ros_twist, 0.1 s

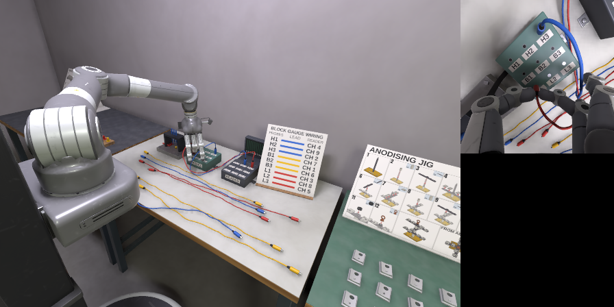R 654 234 85, 4 -5 -100, -63 -77 2, 5, tips 0 -16 159, 30 94 176, 0 12 161, -30 95 177. Camera -100 -551 667, 70 52 -49, 61 -79 4

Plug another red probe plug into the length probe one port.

twist: {linear: {x: 0.007, y: 0.002, z: 0.003}, angular: {x: -0.34, y: -0.36, z: -0.03}}
gripper: {position: 0.000}
thumb: {thumb_x: 0.000, thumb_y: -0.010, thumb_z: 0.010}
index: {index_x: 0.000, index_y: 0.000, index_z: 0.000}
middle: {middle_x: 0.000, middle_y: 0.010, middle_z: 0.011}
ring: {ring_x: 0.000, ring_y: 0.000, ring_z: 0.000}
